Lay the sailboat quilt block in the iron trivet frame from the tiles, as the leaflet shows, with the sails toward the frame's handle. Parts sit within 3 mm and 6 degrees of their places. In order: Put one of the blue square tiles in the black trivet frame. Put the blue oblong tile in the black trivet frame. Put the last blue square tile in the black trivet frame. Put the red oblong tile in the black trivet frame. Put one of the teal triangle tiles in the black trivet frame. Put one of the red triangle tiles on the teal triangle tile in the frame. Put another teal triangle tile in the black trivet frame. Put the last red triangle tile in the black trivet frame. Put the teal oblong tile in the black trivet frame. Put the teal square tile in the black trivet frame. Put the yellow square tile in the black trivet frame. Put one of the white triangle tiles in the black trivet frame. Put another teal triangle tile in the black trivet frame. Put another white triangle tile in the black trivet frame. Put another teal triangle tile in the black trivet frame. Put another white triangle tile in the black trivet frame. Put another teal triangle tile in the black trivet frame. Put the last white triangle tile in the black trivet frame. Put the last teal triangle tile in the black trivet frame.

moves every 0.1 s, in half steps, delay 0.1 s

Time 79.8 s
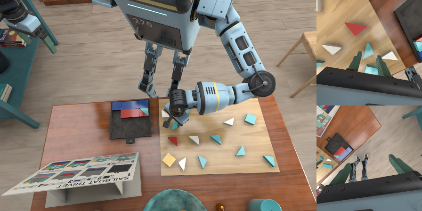C563 R386628381500600500409500540110e359598449 L515715340500600500434500575042e590652352

L500514500
hold
hold
L500500500
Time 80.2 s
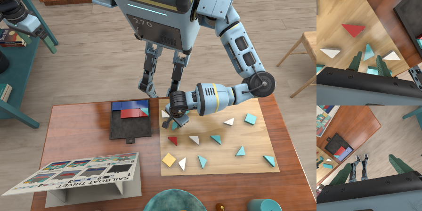C563 R386628381500600500409500540110e359598449 L515717339499600500437500577042e590653352

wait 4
L500510502
L498520504500500498500
L498522502
L498518500
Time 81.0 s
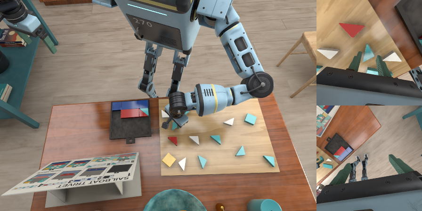C563 R387628381500600500409500540110e359598449 L515720340500600500437500577042e590654352

L500512500
L500508500
hold
hold
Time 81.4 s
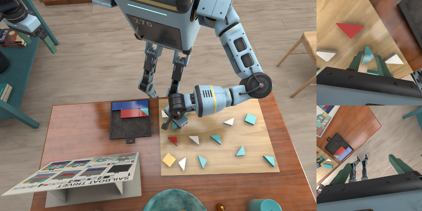C563 R387628381500600500409500540110e359598449 L515723340500600500437500577042e589655352

hold
L500500500500500500484
hold
hold
hold
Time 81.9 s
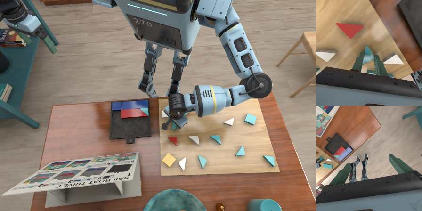C563 R386628381500600500409500540110e359598449 L515723340500600500437500577030e589655352

hold
L500500500500500500495
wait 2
L498482500e501488494
L492464503e497482490
L469450507
L444448512
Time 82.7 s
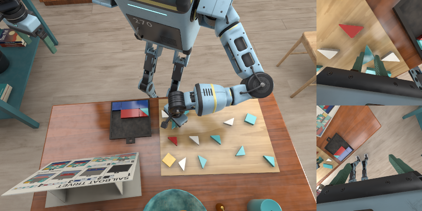C563 R387628381500600500409500540110e359598449 L513717340500600500437500577030e589653351

L420460517500498500500
L403478521500496500500
L397492522500494500500
L397498520500492500500e397516486
